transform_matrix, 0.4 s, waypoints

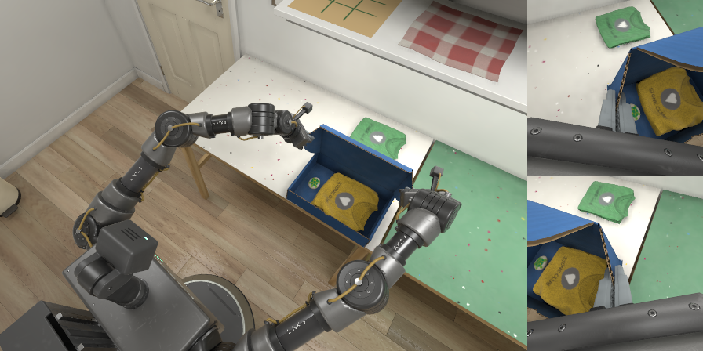R 793 -358 232, 56 34 -75, 62 -78 11, 2. L 755 7 232, 63 -22 -75, -43 -90 -10, 2. Base. Camera 172 -312 1060, 37 35 -86, 67 -75 -1
right matrix: 0.553 0.615 0.562 0.793 0.523 -0.781 0.341 -0.358 0.649 0.105 -0.753 0.232; gripper: 0.002
left matrix: 0.651 -0.429 0.626 0.755 -0.382 -0.898 -0.219 0.007 0.656 -0.097 -0.749 0.232; gripper: 0.002
base: 0.000 0.000 0.000

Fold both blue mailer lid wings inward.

right matrix: 0.590 0.518 0.620 0.783 0.436 -0.850 0.295 -0.354 0.680 0.097 -0.727 0.228; gripper: 0.000
left matrix: 0.663 -0.326 0.674 0.748 -0.296 -0.941 -0.163 0.000 0.688 -0.091 -0.720 0.230; gripper: 0.000
